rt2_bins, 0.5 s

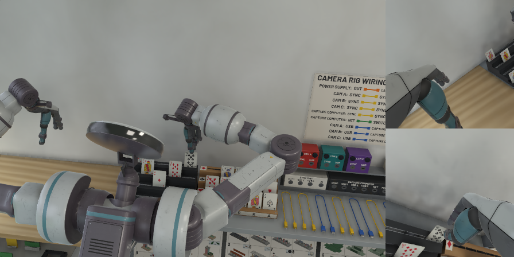R 736 -111 185, -5 -7 -100, 99 -16 -4, 4, tips 21 41 153, 24 76 155, 9 54 93. L 490 451 304, 0 0 -100, -100 0 0, 119, tips 21 14 152, 30 -130 154, 6 -130 154. Camera -953 -417 1117, 88 16 -44, 20 -98 4

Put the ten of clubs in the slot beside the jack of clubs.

0 125 132 118 128 128 128 246 128 128 128 128 128 128 128 128 128 128 128 128 128 128 128 0 128 128 128 128 128 128 128 128 128
